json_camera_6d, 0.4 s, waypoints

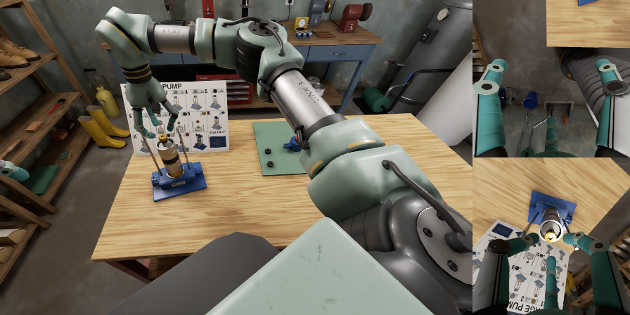R -229 -88 567, 0 67 74, -100 4 -4, 46, tips 0 -31 146, 26 15 147, -27 15 147. L -412 61 272, 0 67 74, 82 -42 38, 142, tips 0 82 147, 71 -41 147, -71 -41 147. Base. Head -35 48. Camera 639, 0 -67 -74
{"right": {"position": [-0.229, -0.088, 0.567], "rotation": [0.061, 0.741, -0.668, -0.998, 0.045, -0.041], "gripper": 0.046, "thumb": [0.000, -0.031, 0.146], "index": [0.026, 0.015, 0.147], "middle": [-0.027, 0.015, 0.147]}, "left": {"position": [-0.412, 0.061, 0.272], "rotation": [-0.569, -0.612, 0.549, 0.822, -0.422, 0.382], "gripper": 0.142, "thumb": [0.000, 0.082, 0.147], "index": [0.071, -0.041, 0.147], "middle": [-0.071, -0.041, 0.147]}, "base": [0.000, 0.000, 0.000], "head": [-0.606, 0.835]}

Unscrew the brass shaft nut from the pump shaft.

{"right": {"position": [-0.228, -0.089, 0.568], "rotation": [0.061, 0.741, -0.668, -0.998, 0.045, -0.041], "gripper": 0.046, "thumb": [0.000, -0.031, 0.147], "index": [0.026, 0.016, 0.147], "middle": [-0.027, 0.015, 0.147]}, "left": {"position": [-0.412, 0.061, 0.272], "rotation": [-0.569, -0.611, 0.550, 0.822, -0.422, 0.382], "gripper": 0.142, "thumb": [0.000, 0.082, 0.147], "index": [0.071, -0.041, 0.147], "middle": [-0.071, -0.041, 0.147]}, "base": [0.000, 0.000, 0.000], "head": [-0.605, 0.835]}
